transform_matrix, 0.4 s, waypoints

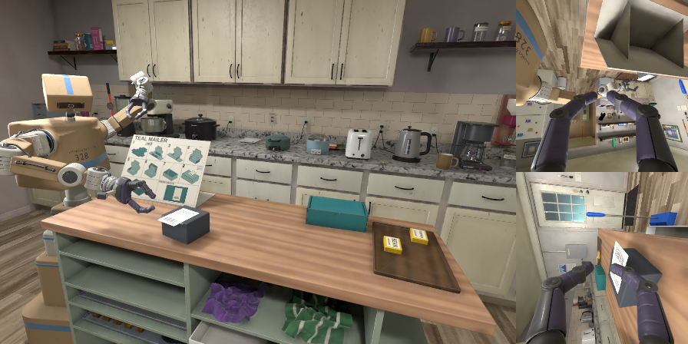R 653 -537 129, 93 -31 -18, -17 6 -98, 24, tips 0 -21 146, 0 20 147. L 343 22 346, 4 -74 -67, 100 5 1, 13, tips 0 15 146, 0 -14 146. Base. Camera 1024 -1343 468, -4 96 -27, 100 5 3
right matrix: -0.319 -0.174 0.932 0.653 -0.948 0.062 -0.313 -0.537 -0.003 -0.983 -0.184 0.129; gripper: 0.024; thumb: 0.000 -0.021 0.146; index: 0.000 0.020 0.147
left matrix: -0.025 0.999 0.039 0.343 0.668 0.045 -0.743 0.022 -0.744 0.008 -0.668 0.346; gripper: 0.013; thumb: 0.000 0.015 0.146; index: 0.000 -0.014 0.146
base: 0.000 0.000 0.000

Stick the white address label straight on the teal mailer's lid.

right matrix: -0.324 0.000 0.946 0.656 -0.946 0.005 -0.324 -0.549 -0.005 -1.000 -0.002 0.079; thumb: 0.000 -0.020 0.147
left matrix: -0.024 0.999 0.039 0.344 0.668 0.045 -0.743 0.023 -0.744 0.008 -0.668 0.346; index: 0.000 -0.015 0.146
